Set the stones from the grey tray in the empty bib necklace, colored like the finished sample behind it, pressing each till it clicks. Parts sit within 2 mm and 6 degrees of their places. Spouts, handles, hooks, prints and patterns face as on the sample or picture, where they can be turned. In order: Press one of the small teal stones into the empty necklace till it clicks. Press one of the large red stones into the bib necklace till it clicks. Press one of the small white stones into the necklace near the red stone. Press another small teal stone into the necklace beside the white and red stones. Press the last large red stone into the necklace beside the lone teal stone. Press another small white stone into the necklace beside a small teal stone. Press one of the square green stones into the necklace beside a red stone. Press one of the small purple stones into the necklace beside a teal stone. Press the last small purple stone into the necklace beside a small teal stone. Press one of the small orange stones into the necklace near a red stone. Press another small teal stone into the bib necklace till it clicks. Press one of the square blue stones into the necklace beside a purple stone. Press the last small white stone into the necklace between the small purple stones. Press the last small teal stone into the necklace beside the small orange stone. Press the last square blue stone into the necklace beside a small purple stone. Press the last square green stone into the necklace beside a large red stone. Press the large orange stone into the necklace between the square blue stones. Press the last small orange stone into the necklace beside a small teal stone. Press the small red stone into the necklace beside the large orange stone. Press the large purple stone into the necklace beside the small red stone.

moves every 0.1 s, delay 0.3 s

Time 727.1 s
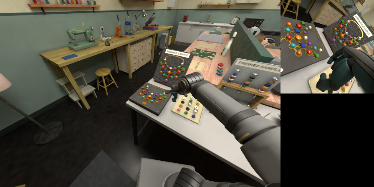C542 R550596348500600500512500599018t514518590i514560592m505536562e566550240 E508542

B488437443
B487434440
B487432438
B487430437
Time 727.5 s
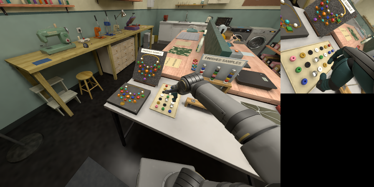C543 R550596348500600500512500599018t514518590i514560592m505536562e563550241 E508542

B486429436
B486429436
B486430437
B487432439
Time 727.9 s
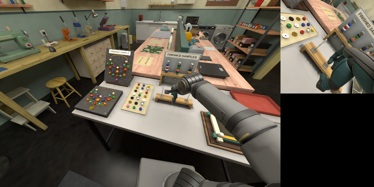C543 R550596348500600500512500599018t514518590i514560592m505536562e567550239 E508542

B487435441
B488439444
B489443448
B491447452
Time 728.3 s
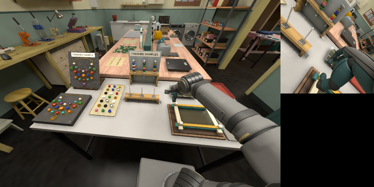C542 R549596348500600500512500599018t514518590i514560592m505536562e563550241 E508542

B492452457
B493459463
B494466469
B495473475
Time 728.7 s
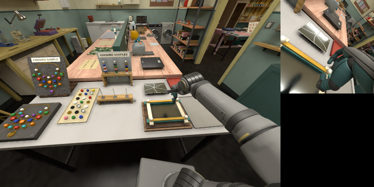C542 R549596348500600500512500599018t514518590i514560592m505536562e565550240 E508542

B497480482
B498487489
hold
hold
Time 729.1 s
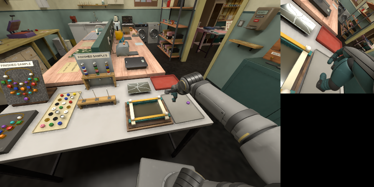C542 R549596348500600500512500599018t514518590i514560592m505536562e563550241 E508542

hold
hold
hold
R507506502500501500500
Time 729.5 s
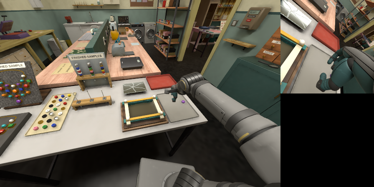C542 R550596348500600500512500599018t514518590i514560592m505536562e563550241 E508542

R514511506
R523518512500502500500
R529522514500502501500
R534525516499503501500
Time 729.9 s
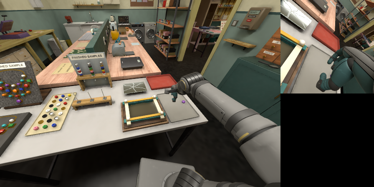C542 R552598350500600500513500599018t514518590i514560592m505536562e562550242 E508542

R536526517
R535523517500503500500
R535519518502503499500e443502553
R533520518502503498500
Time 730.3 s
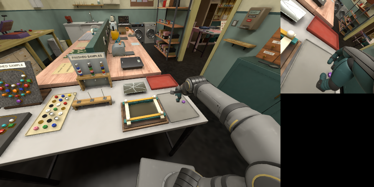C542 R564607357499600498515502599018t514518590i514560592m505536562e557548251 E508542

R533527518502503498500
R528529515501503500500
R522526510501503501500
R513519505
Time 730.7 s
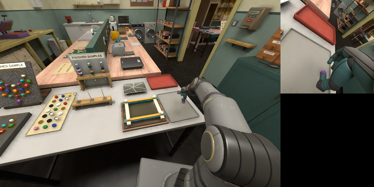C542 R576614364500600499519501598018t514518590i514560592m505536562e541550268 E508542

R506513502500502500500
R502506500
hold
hold
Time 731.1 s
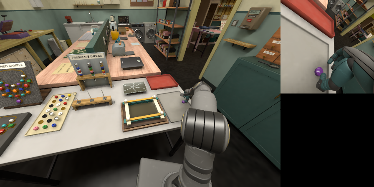C542 R584623369500600500522500598018t514518590i514560592m505536562e540553276 E508542

hold
hold
R500499498
R500498498
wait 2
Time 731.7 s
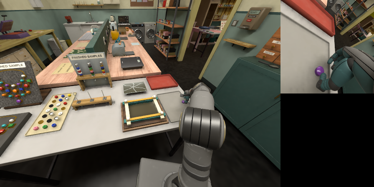C542 R584624369500600500523500597018t514518590i514560592m505536562e540553277 E508542

R500499498
hold
R500500498
R499504498
R498510497
R498512497
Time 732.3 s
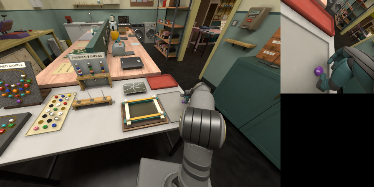C542 R584623369500600500523500597018t514518590i514560592m505536562e540553277 E508542

R499511498t500502500i500498500
R499507499t501505500i501495500
R499505498i501495500
Ri500495500
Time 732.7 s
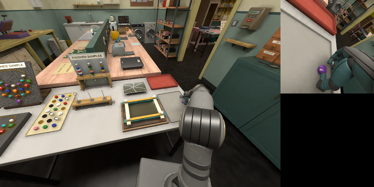C542 R584627369500600500523500597017t514518590i514560592m505536562e540554278 E508542

Rt499500500i500495500
Rt499496500i500495500
Rt499500500i500498499
Rt500503499i500498498m500500498
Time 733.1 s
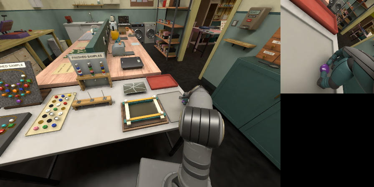C542 R583628369500600500523500597010t515523590i515554592m505536562e540554278 E508542

hold
R500497498t501505499i501497499m500500497
R499492497501499500500i501496499
R495483494501498500500i501495499m500500498
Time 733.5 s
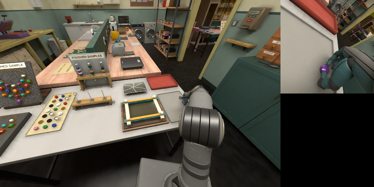C542 R583628369500600500523500597010t514523590i515554591m506536560e540554278 E508542

R490475488t500505498i500494498m500500498
R479467479500497500500t501506497i501493497
R469463467499497500500
R466470463499497501500t500507497i501492496m500500498
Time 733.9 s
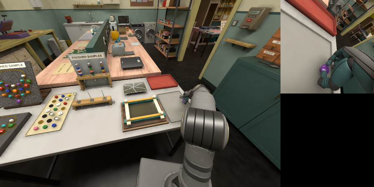C542 R582623367500600500521500598009t515523591i515553592m506536558e541552274 E508542

R469479466
R472483470500499500500t500509497i502491496m500500498
R471481468500499499500
R467479467500498499500t501509496i502490496m500501498
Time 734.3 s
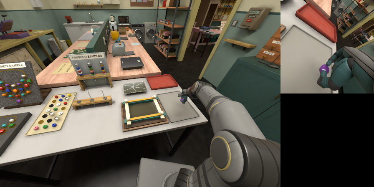C542 R571612358499600500517500599009t515523591i515553592m506536556e555548253 E508542

R469479469500498500500
R473482474499498501500
R482488483499498501500
R491495491
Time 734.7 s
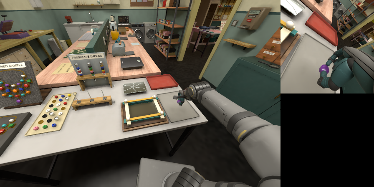C542 R560604347501600501516499599009t515523591i515553593m506537554e563551238 E508542

hold
hold
hold
hold
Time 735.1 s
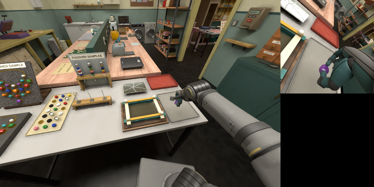C542 R556601343500600500514500599009t515523591i515553593m506537554e564552235 E508542

hold
R499502498
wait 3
B500501501
B501505504
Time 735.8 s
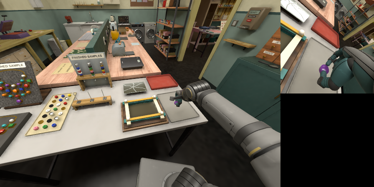C542 R556601343500600500514500599009t515523591i515553593m506537554e564552235 E508542

B502512510
B502520517
B503527523
B504534529
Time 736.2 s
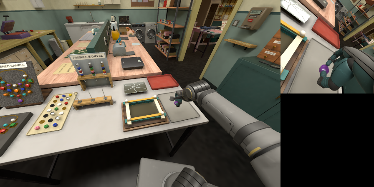C542 R555601343500600500514500599009t515523591i515553593m506537554e565552235 E508542

B504541535
B504548541
B505553546
B506558550
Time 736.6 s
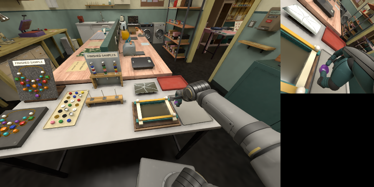C542 R555601343500600500514500599009t515523591i515553593m506537554e564552235 E508542

B506562553
B505566556
B505568559
B506570560
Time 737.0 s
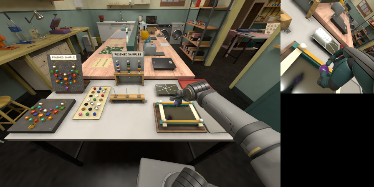C542 R555601343500600500514500599009t515523591i515553593m506537554e564552235 E508542

B506572561
B506573562
B505572562
B505570560
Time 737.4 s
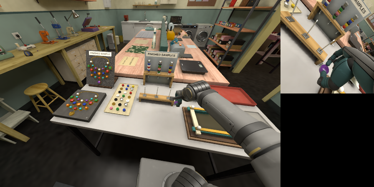C543 R555601342500600500514500599009t515523591i515553593m506537554e564552235 E508542

B505568558
B506565556
B506561553
B505557549
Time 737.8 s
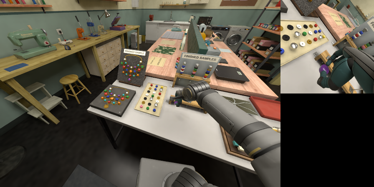C542 R556601342500600500514500599009t515523591i515553593m506537554e564552235 E508542

B504552544
B504546539
B504540534
B504533529
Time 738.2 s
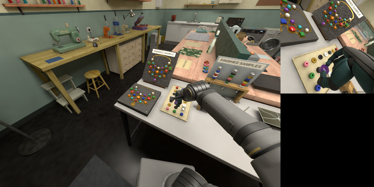C542 R556601342500600500514500599009t515523591i515553593m506537554e567552234 E508542

B503526523
B502518516
B502511509
hold
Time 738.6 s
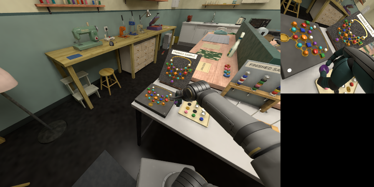C542 R556601342500600500514500599009t515523591i515553593m506537554e565552235 E508542

hold
hold
hold
hold
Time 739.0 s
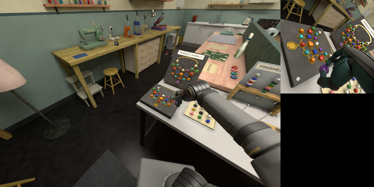C542 R556601343500600500514500599009t515523591i515553593m506537554e564552235 E508542

R491505503500499500500
R482510508500498500500
R470516514500497500500
R463519518500497500500
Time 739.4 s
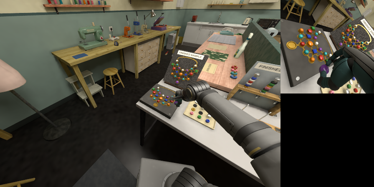C542 R555602343500600500514500599009t515523591i515553593m506537554e564552236 E508542

R458521521500497500500
R457522521500497500500
R463521517500496501500
R472519512501496501500
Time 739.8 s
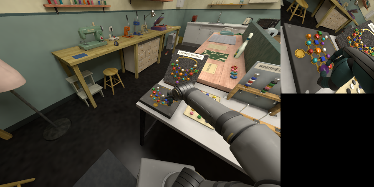C542 R542608350500600500510500599009t515523591i515553593m506537554e557549245 E508542

R483515506501497501500
R490511502500498500500
hold
hold
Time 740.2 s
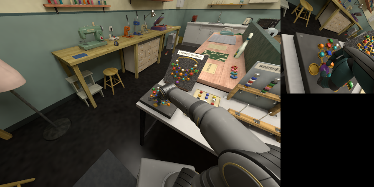C542 R530616357500600500506500600009t515523591i515553593m506537554e550548253 E508542

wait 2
R500501497
R500504497t502515492i503485491
R499509496t503522488i504480486
R499511496t502523487i505479486
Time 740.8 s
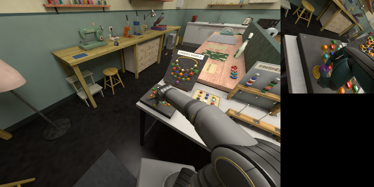C542 R530616357500600500505500600009t515523591i515553593m506537554e548548254 E508542

R499511496t501524486i505479485
R500509497m500501499
R500508497
R500510496
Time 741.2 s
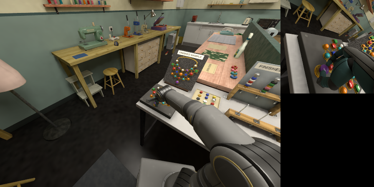C542 R529619357500600500505500600009t517523592i515552592m506537554e548548255 E508542

R500515496
R499516496
R499516496
hold
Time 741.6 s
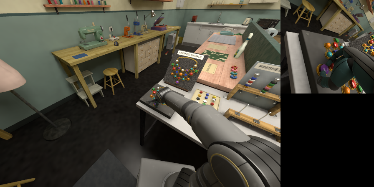C542 R529621357500600501505499600010t516523591i515553592m506538553e547548256 E508542

hold
R500509497t501518492i504482491
R500503497t500506498i501493498
R500501497t500499500i500500501
R500499497500500500500
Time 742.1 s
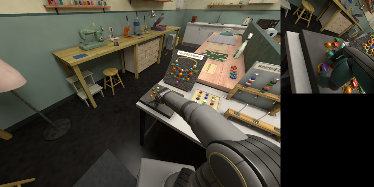C542 R529622358499600501505499600010t516523590i515554591m506538553e547548257 E508542

R500496497t500499500i500501500
R503492497t500498500i500503500
R510488497t499495500i499506500
R519484497t498490501i498511500m500499504
